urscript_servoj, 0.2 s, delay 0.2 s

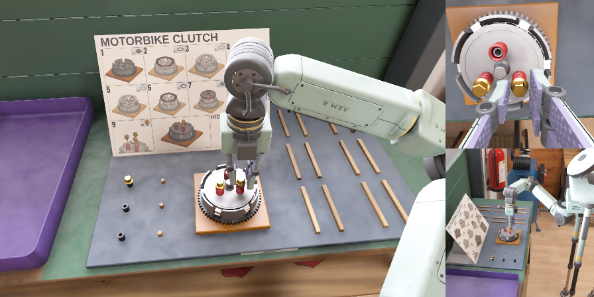R joints 46 108 -65 115 -62 104 79, 595 105 119, 0 0 -100, -5 -100 0, 21. Torso joints 579. Camera 225 178 590, 69 -7 -72, -10 -100 0
servoj([0.8089, 1.8806, -1.1258, 2.0042, -1.0850, 1.8160, 1.3738])
rq_move(210)
set_torso([0.579])

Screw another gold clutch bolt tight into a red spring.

servoj([0.8027, 1.8695, -1.1169, 2.0047, -1.0927, 1.8292, 0.4708])
